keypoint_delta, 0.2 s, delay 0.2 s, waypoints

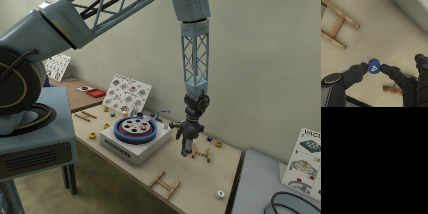R 193 510 645, 1 100 3, 2 -3 100, 25, tips 0 -26 175, 30 99 175, 0 23 177, -30 99 175. Base. Camera 630, 5 41 91, 99 -13 0

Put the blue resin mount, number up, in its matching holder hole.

R446485524499500514498501484t500519492i500500500m500469486r500500500 B500500500
